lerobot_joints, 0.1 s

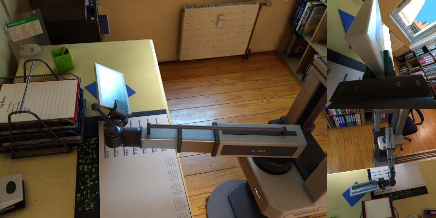R joints 12 111 114 98 87 34, 633 -309 109, -16 -98 -13, -58 -2 82, 14. Torso joints 481. Camera 633 503 959, -16 -66 -74, -98 20 3
{"j1.pos": 12.0, "j2.pos": 111.1, "j3.pos": 114.5, "j4.pos": 97.5, "j5.pos": 87.2, "j6.pos": 34.1, "grip.pos": 15, "t1.pos": 481.4}

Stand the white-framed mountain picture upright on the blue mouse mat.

{"j1.pos": 15.1, "j2.pos": 116.9, "j3.pos": 120.2, "j4.pos": 98.9, "j5.pos": 84.1, "j6.pos": 43.9, "grip.pos": 0, "t1.pos": 481.6}
